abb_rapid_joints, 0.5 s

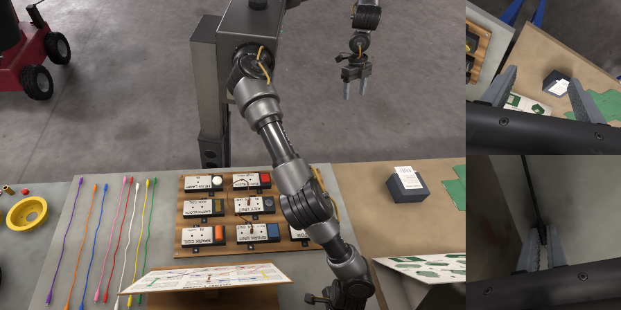R joints 67 59 -121 46 -41 16 76, 431 -714 14, 2 -11 -99, -26 96 -11, 11. L joints 106 22 -110 123 -56 -10 135, 464 75 280, 20 -28 -94, 82 58 0, 70. Torso joints 904. Base. Camera 161 -914 1032, -12 60 -79, 98 21 0
T_ROB_R: MoveAbsJ [67.2,58.7,-120.5,45.6,-41.3,16.4,75.6], vmax, fine, tool0;
T_ROB_R: g_MoveTo 10.6;
T_ROB_L: MoveAbsJ [105.9,21.8,-110.4,123.5,-56.0,-9.5,134.5], vmax, fine, tool0;
T_ROB_L: g_MoveTo 69.6;
Set_torso [903.7];
Set_base [0.0,0.0,0.0];

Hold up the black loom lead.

T_ROB_R: MoveAbsJ [70.7,54.6,-121.4,46.9,-44.6,15.5,71.6], vmax, fine, tool0;
T_ROB_R: g_MoveTo 0.3;
T_ROB_L: MoveAbsJ [105.9,21.8,-110.4,123.6,-56.0,-9.5,134.6], vmax, fine, tool0;
T_ROB_L: g_MoveTo 69.2;
Set_base [0.1,0.0,0.0];
